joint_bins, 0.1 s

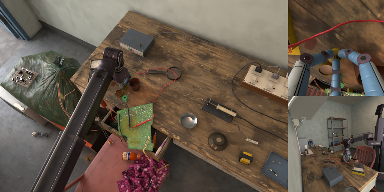R joints -58 262 262 0 -90 97, 561 818 22, 0 0 -100, 78 -63 0, 12, tips 0 -14 146, 12 7 146, -13 7 147. Torso joints 568. Camera 631 169 1059, 2 47 -88, 97 -22 -10

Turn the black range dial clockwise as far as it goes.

128 128 128 128 128 128 25 128 128 128 128 128 128 128 128 128 131
